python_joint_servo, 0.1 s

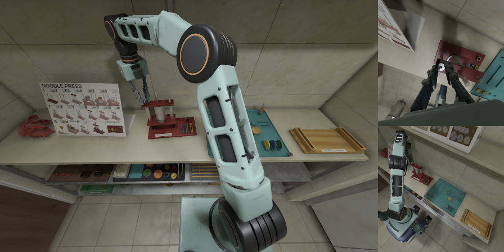R joints -21 39 33 61 -20 85 9, 495 366 237, 0 0 -100, 64 -77 0, 22. Torso joints 284. Base. Camera -2 136 617, 65 1 -76, 2 -100 0
arm.servo_j([-0.361, 0.689, 0.579, 1.068, -0.356, 1.478, 0.166])
arm.gripper.move(0.022)
torso.move(0.284)
base.move(0.000, 0.000, 0.000)

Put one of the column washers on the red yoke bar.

arm.servo_j([-0.360, 0.689, 0.578, 1.078, -0.356, 1.468, 0.167])
arm.gripper.move(0.016)
